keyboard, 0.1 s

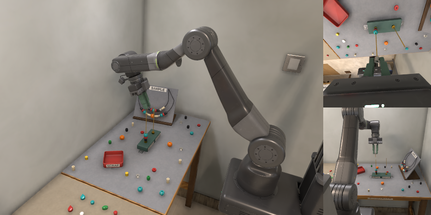R -43 507 976, 39 91 -17, 40 0 92, 16. Base. Camera 748, 3 47 88, 100 -5 0

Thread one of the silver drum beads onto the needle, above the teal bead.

> f13 x3
